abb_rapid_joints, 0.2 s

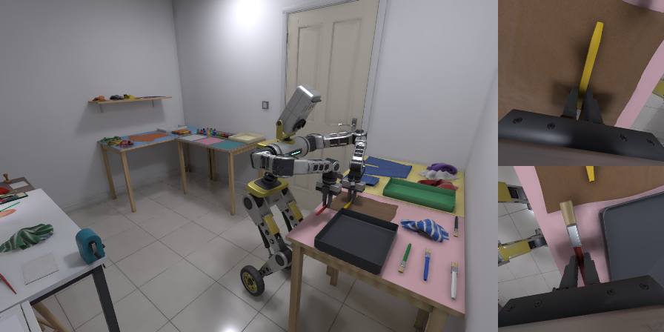R joints 104 29 -103 114 -82 79 -14, 369 -69 832, 0 0 -100, 99 12 0, 13. L joints 104 43 -116 115 92 -71 -13, 388 163 776, 0 0 -100, -99 -13 0, 13. Torso joints 278. Base. Camera 908 -1064 1429, -70 63 -34, 67 74 -2
T_ROB_R: MoveAbsJ [103.7,28.5,-103.4,113.6,-81.5,79.4,-14.3], vmax, fine, tool0;
T_ROB_R: g_MoveTo 12.5;
T_ROB_L: MoveAbsJ [103.7,42.8,-115.9,115.4,92.1,-70.9,-12.6], vmax, fine, tool0;
T_ROB_L: g_MoveTo 12.6;
Set_torso [278.3];
Set_base [0.0,0.0,0.0];

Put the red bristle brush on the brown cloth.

T_ROB_R: g_MoveTo 9.2;
T_ROB_L: g_MoveTo 25.6;
Set_base [-0.2,0.0,0.0];
